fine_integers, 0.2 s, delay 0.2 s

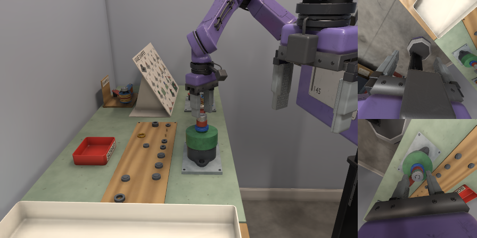R 442 -153 164, 0 0 -100, 82 57 0, 45. L 374 282 332, 0 0 -100, 38 -92 0, 94. Base. Camera 616 648 500, -11 -91 -41, -99 14 -3
44194,-15320,16406,-14558,-27798,-3,4476,37447,28191,33245,-30774,-6117,-9,9400,0,0,0

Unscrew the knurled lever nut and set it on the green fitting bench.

44137,-15374,15143,-14566,-27811,-43,4476,37433,28183,33234,-30773,-6119,0,9400,-3,0,-1
